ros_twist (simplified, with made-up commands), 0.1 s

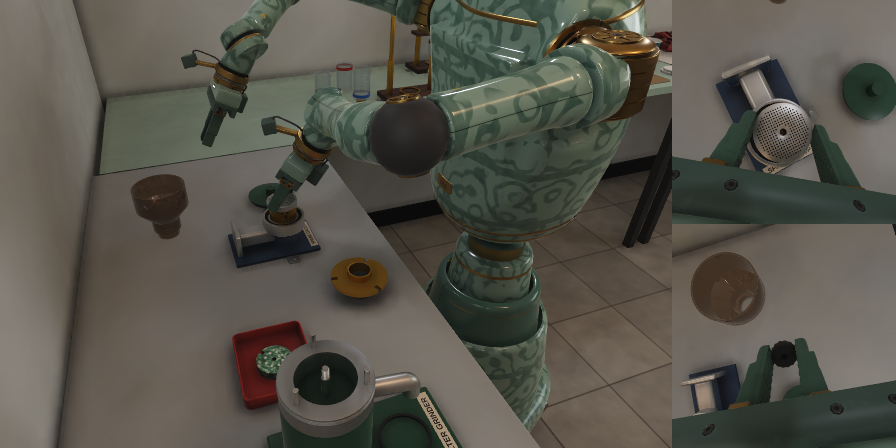R 594 -231 173, 47 1 -88, 1 -100 -1, 24. L 478 -53 107, 41 -29 -86, -58 -81 0, 58. Base. Camera 614 769 604, -24 -79 -56, -96 29 -1

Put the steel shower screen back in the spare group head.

right_twist: {linear: {x: 0.000, y: 0.000, z: 0.000}, angular: {x: 0.00, y: 0.00, z: 0.00}}
right_gripper: {position: 0.019}
left_twist: {linear: {x: -0.002, y: 0.002, z: -0.023}, angular: {x: 0.00, y: 0.00, z: 0.00}}
left_gripper: {position: 0.052}
cmd_vel: {linear: {x: 0.000, y: 0.000}, angular: {z: 0.00}}
